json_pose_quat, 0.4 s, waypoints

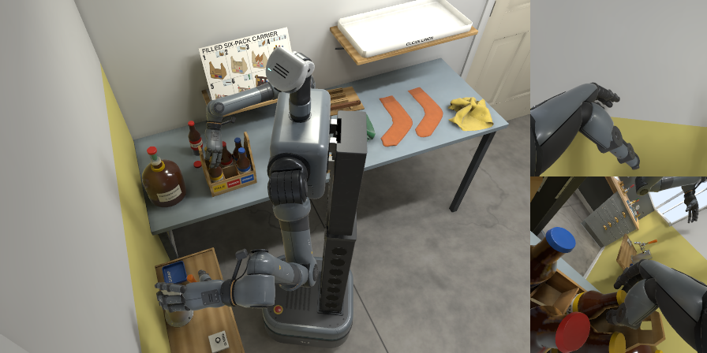R 438 -212 195, 31 21 -93, -34 94 9, 42, tips 16 17 124, 26 76 125, 6 76 124, -13 40 66. L 312 513 554, 70 -46 -55, -69 -64 -34, 96, tips 17 13 122, 29 -106 123, 6 -107 125, -18 -107 121. Base. Camera -22 966 1565, 13 -62 -77, -99 -13 -6
{"right": {"position": [0.438, -0.212, 0.195], "rotation": [0.175, -0.160, 0.969, 0.077], "gripper": 0.042, "thumb": [0.016, 0.017, 0.124], "index": [0.026, 0.076, 0.125], "middle": [0.006, 0.076, 0.124], "ring": [-0.013, 0.040, 0.066]}, "left": {"position": [0.312, 0.513, 0.554], "rotation": [0.038, 0.772, -0.424, 0.471], "gripper": 0.096, "thumb": [0.017, 0.013, 0.122], "index": [0.029, -0.106, 0.123], "middle": [0.006, -0.107, 0.125], "ring": [-0.018, -0.107, 0.121]}, "base": [0.000, 0.000, 0.000]}

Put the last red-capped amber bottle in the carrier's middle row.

{"right": {"position": [0.438, -0.212, 0.220], "rotation": [0.175, -0.161, 0.968, 0.077], "thumb": [0.016, 0.018, 0.124], "middle": [0.006, 0.075, 0.125]}, "left": {"position": [0.313, 0.513, 0.554]}}
